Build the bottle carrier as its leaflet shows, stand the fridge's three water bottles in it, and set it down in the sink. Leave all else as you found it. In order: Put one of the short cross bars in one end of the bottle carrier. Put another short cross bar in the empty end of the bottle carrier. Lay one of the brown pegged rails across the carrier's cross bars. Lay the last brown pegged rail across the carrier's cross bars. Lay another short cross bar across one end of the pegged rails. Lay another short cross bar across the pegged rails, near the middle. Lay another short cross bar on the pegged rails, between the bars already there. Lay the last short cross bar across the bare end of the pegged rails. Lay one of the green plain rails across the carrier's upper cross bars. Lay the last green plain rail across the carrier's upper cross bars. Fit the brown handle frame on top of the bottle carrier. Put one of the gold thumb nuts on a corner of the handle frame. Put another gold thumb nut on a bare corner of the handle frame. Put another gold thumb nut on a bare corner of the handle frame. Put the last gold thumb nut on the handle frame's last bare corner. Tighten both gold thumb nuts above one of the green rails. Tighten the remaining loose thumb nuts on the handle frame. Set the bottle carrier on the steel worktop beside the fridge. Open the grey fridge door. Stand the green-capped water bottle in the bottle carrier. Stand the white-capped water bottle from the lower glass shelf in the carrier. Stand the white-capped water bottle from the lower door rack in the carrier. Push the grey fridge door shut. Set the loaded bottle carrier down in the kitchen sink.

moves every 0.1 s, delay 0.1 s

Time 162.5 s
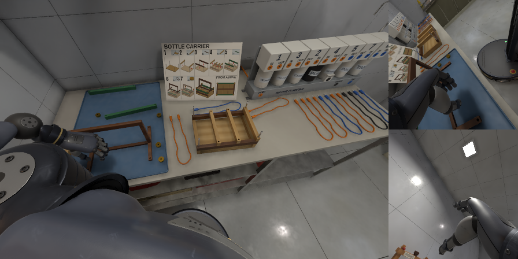C555 R536434317522502597495400503096t515488623i521606624m504606625r487607622l472604602e599491251 L403635308487599497403487481032t515477625i521430625m504430626r487429622l472427609e373548241 E525555

L439512485500499504500
L439513490500499504500
L441513498499500503500
L446512513499502502500
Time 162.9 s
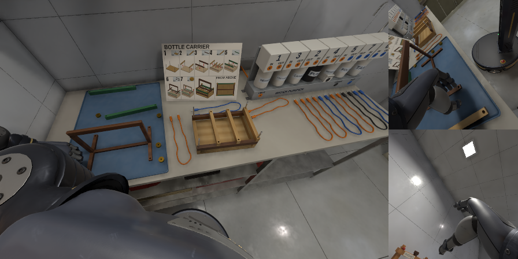C555 R536434317523502597495400503096t515488623i521606624m504606625r487607622l472604602e599491251 L377641303483599497404483480032t515477625i521430625m504430626r487429622l472427609e374550236 E525555

L453511527500504502500
L468508529500504502500
L482504522500503501500
L493501511500502501500
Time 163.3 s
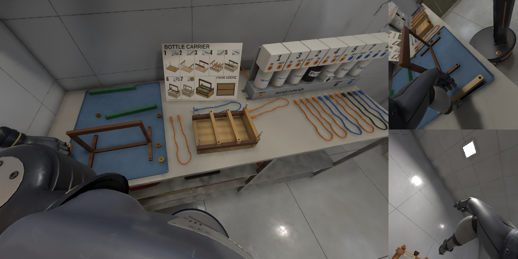C555 R536434317522502597495400503096t515488623i521606624m504606625r487607622l472604602e599491250 L360645312482598497403482484032t515477625i521430625m504430626r487429622l472427609e372555249 E525555

hold
hold
L500500500
hold
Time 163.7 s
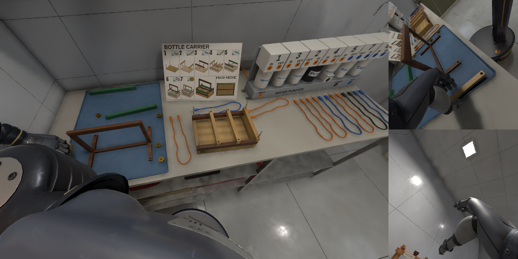C555 R536434317523502597495400503096t515488623i521606624m504606625r487607622l472604602e599491251 L359645314481598497403481486032t515477625i521430625m504430626r487429622l472427609e371556253 E525555

hold
hold
hold
L504505498500499500500
